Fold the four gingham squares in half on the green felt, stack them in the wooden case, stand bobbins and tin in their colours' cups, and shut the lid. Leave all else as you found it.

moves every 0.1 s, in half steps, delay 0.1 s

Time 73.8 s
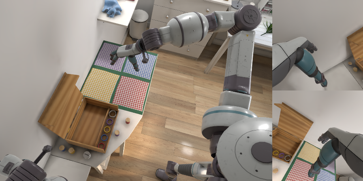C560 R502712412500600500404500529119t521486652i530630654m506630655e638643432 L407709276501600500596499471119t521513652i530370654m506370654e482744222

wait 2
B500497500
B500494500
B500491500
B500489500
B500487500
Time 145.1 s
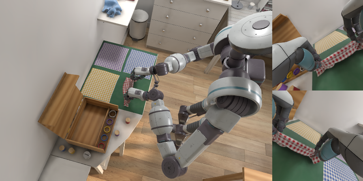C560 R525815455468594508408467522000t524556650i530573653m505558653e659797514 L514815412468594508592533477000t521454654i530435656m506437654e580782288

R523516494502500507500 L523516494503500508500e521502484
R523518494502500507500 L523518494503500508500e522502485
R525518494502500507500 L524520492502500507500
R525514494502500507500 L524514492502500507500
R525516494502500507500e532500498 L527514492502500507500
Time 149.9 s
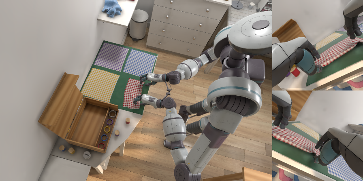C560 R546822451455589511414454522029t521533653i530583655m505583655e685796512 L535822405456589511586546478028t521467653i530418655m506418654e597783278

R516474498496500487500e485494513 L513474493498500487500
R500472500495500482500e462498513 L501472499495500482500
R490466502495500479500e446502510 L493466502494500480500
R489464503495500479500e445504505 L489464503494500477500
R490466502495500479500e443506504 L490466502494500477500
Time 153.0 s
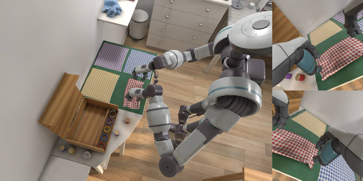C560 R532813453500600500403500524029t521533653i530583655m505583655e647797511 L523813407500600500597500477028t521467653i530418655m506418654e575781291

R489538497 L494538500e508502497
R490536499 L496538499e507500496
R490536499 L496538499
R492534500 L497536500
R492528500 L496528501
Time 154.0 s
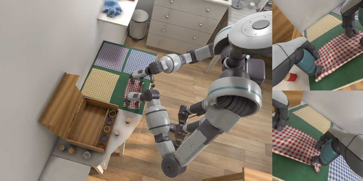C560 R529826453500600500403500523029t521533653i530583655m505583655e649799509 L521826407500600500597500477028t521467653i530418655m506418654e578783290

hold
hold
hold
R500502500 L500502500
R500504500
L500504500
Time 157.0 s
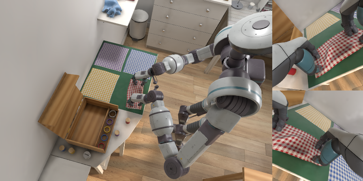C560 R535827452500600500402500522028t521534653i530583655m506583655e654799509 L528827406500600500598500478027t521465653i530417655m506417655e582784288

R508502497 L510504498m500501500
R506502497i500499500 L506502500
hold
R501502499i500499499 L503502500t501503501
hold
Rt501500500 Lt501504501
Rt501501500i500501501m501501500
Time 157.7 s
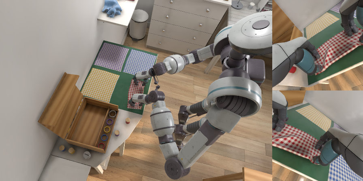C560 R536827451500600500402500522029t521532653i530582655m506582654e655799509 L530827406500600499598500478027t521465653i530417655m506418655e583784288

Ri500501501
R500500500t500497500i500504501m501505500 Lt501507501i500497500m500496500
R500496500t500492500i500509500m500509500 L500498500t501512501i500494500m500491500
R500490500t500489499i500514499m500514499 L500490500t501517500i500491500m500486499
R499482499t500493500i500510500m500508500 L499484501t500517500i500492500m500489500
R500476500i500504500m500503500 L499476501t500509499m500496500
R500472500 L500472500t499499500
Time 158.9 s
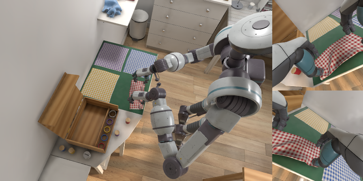C560 R536815452500600500403500523051t521523653i530593655m506594654e651799510 L529816406500600500597500477050t522478653i530407655m506407654e579782289

R499468516500502500500 L493466510500502500500
R499472518500502500500 L492470511500504500500
R498470520500504500500 L489472514
R499476518 L489476514
R498480517 L490480510500502500500
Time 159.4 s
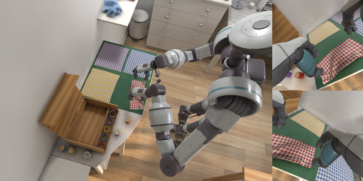C560 R536808456500600500403500526051t521523653i530593655m506594654e649797512 L527808409500600500597500475050t522478653i530407655m506407654e575782292

R499486516e495492514 L492484509
R499490510e496492513 L494488506
R500496506 L499494504
L499498501
hold
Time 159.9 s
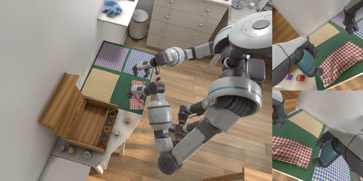C560 R535805459500600500403500526051t521523653i530593655m506594654e648796514 L526806411500600500597500474050t522478653i530407655m506407654e573782294

hold
hold
R502500507 L502500507
R505500515500502500500 L502500516
R508500527 L503500528
R508500535 L504500540
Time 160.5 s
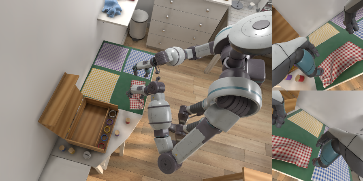C560 R536806461500600500404500527051t521523653i530593655m506594654e650795515 L526806413500600500597500474050t522478653i530407655m506407654e572783297

R508500549 L505500552e481518554
R511500561 L504500562e479518563
R513502568 L506500569500502500500
R513500570 L507500573
R513502570 L508502572
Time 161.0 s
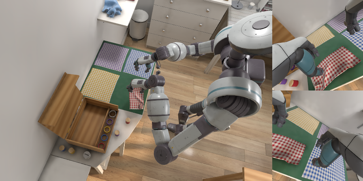C560 R538806475500600500404500527051t521523653i530593655m506594654e659789525 L527806427500600500596500474050t522478653i530407655m506407654e568788313

R511502569501502501500 L506502572
R511504566e539466540 L504502571e486512572
R511504566 L507504571e486508570
R510502568 L507504571500502500500
R510504568 L508504569
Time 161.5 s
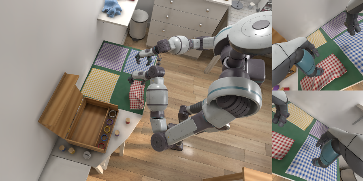C560 R541806492500600500404500527051t521523653i530593655m506594654e668781534 L528807445500600500596500474050t522478653i530407655m506407654e565791332

R508506566 L507504568
R508504566 L504504568
R508508563 L506508566e496500562
R508510563 L506512566e497500558
R507518562 L506516566e501500557
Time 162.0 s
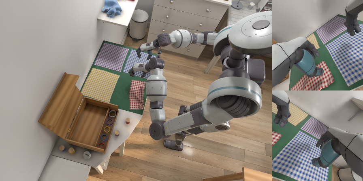C560 R543808509500600500404500527051t521523653i530593655m506594654e677773541 L530808463501600499596499473050t522478653i530407655m506407654e564792349

R505526564 L507526565e507504554
R504530559 L505532561e508504549
R504534557 L504534557e511504544
R502532547 L504530551e509504537
R502524538 L504526540
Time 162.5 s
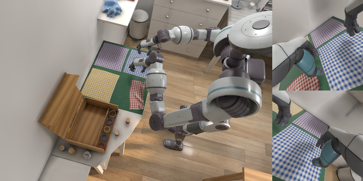C560 R544815524500600500404500527051t521523653i530593655m506594654e682768544 L531815479500600499596499473050t522478653i530407655m506407654e565793362

R502520527 L502520527
R502510518 L502510518
R500506508 L500506508
hold
hold
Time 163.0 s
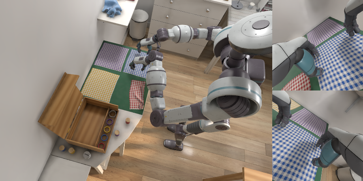C560 R545819529500600500404500528051t521523653i530593655m506594654e683767545 L531819484500600500596500473050t522478653i530407655m506407654e567793365

hold
R500502500 L500502500
R500506500 L499506501
R499512499 L499514501
R497518500 L497518503
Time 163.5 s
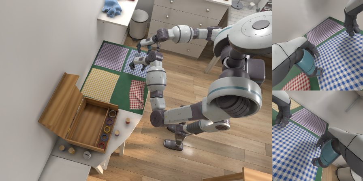C560 R544820529500600500404500528051t521523653i530593655m506594654e683768544 L531820484500600500596500473050t522478653i530407655m506407654e567794365

R499520501 L496520501
R499518501 L496520501
R499518501 L497520503
R497518500 L497520503
R497514500 L497514503501500501500
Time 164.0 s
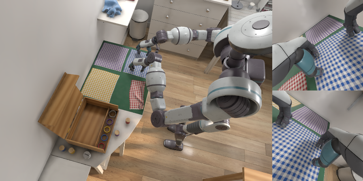C560 R544825529500600500404500528051t521523653i530593655m506594654e683770543 L530825485500600500596500473050t522478653i530407655m506407654e568794365

R500510500 L499510501
L499504501
hold
hold
R500502500
R500504500 L499502499
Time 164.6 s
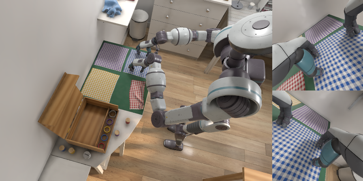C560 R544826529500600500404500528051t521523653i530593655m506594654e683770543 L530827485500600500596500473050t522478653i530407655m506407654e569795365

R500506500 L500506500
R500506500 L500508500
R500506500 L500508500
R500506500 L500508500
R500508500
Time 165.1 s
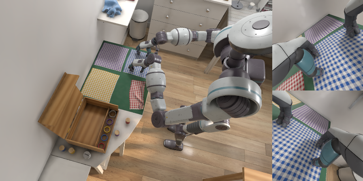C560 R544827529500600500404500528051t521523653i530593655m506594654e683771542 L530828485500600500596500473050t522478653i530407655m506407654e569795364

R499508499
R500510500 L499508499
hold
Rt501500500 Lt499500500
hold
Rt501500500
Rt501502500i500498500m500499500 Lt499499500i500502500m500501500
R499508501t501505500i500495500m500495500 Lt500496500i500505500m500505500
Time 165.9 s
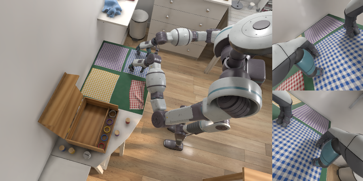C560 R544828529500600500404500527051t521523653i530594655m506594654e683771542 L530828485500600501596500473050t522477653i530407655m506407654e569795365

R499506501
Ri500494500m500495500 Lt500495500i500505500m500505500
Rt501506500i500494500m500495500 Lt500495500i500506500m500505500
Ri500494500 Li500506500m500505500
Ri500493499m500496500 Lt500495500i500506500m500505500
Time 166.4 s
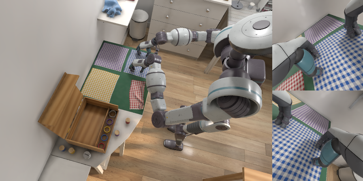C560 R544828529500600500404500528042t521525654i530588655m506586654e683771542 L530828485500600501596500473040t522475653i530413655m506414654e569795364

Rt500506499i500493499m500496500 Lt500494499i500507499m500505500
Rt500503499i500494499m500496500 Li500507499m500505500
Rt500502499i500496500m500496500 Lt500494500i500506500m500505500
R497504500t500501500i500497500m500496500 L497506500t500495500i500504500m500505500
R497504500i500497500m500496500 Lt500495500i500504500m500505500
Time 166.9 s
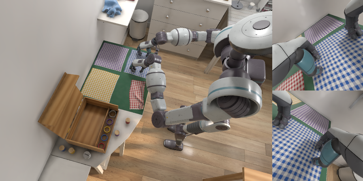C560 R544828529500600500404500528034t521525653i530580654m506580654e683771542 L530828485500600501596500473030t522472654i530422655m506422654e569795364

R499506501i500496500m500495500 L497508500t500493500i500506500m500505500
Ri500496500m500495500 Lt500492500m500505500
Ri500496500m500495500 Lt500492499i500505500m500505500
Ri500496500m500495500 Lt500490499i500506500m500505500
R499508501i500496500m500495500 Lt500491499i500506500m500505500
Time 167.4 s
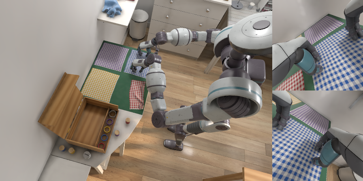C560 R544828529500600500404500528028t521525653i530574654m506573654e683771542 L530828485500600501596500473017t521467654i530429655m506430654e569795365

Ri500496500m500495500 Li500506500m500505500
Ri500496500m500495500 Lt500494500i500507500m500505500
R500506500i500495500m500495500 Lt500495500i500507499m500505500
Ri500495500m500495500 Lt500495500i500503499m500505500
Rm500495500 Lt500494500m500504500
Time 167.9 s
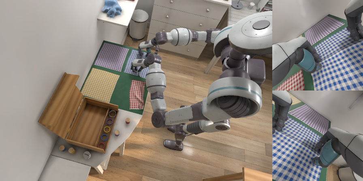C560 R544828529500600500404500528021t521526653i530570655m506565655e683771542 L530828485499600501596501473001t522458654i530437655m506436655e569795364

Ri500499499m500495500 Lt500493500m500501500
R501508499t501508499i500495498m500499499 Lt500493500
R500508500501500499500t501512499i499493498m500499499 L499508499t500492499
Rt501512499m500500499 Lt500491499
Ri500496499m500499499 Lt500490499
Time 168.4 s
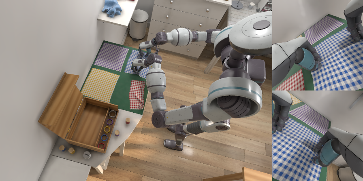C560 R544828529500600500404500528010t521532653i529563653m506562654e683771542 L530828485500600501596500473000t521453655i530434655m506437655e569795364

Rt501509498i500497499m500498499 Lt500493498i500504499m500502499
R499506501m500498500 Lt500489497i500507498m500504499
Ri500497500m500498500 Lt501489496i499509497m500505498
R499506501t500505499 Lm500503499
R499506501t500503500
